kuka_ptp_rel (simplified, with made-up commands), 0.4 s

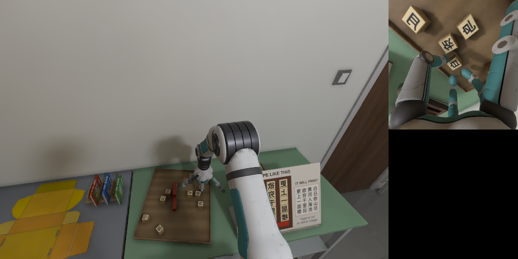R joints 1 49 92 0 39 17, 640 -4 45, 0 0 -100, 95 -31 0, 39, tips 0 -27 147, 113 -37 129, 16 22 146, -17 22 146, -113 -37 129. Torso joints 693. Base. Camera 29 169 876, 80 -16 -58, -20 -98 0

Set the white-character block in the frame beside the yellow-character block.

PTP_REL {A1 -0.33, A2 1.02, A3 -0.28, A4 0.00, A5 -0.75, A6 0.33}
GRIP(37.8)
SET_thumb({thumb_x 0.0, thumb_y 2.1, thumb_z 0.0})
SET_middle({middle_x -1.1, middle_y -1.1, middle_z 0.0})
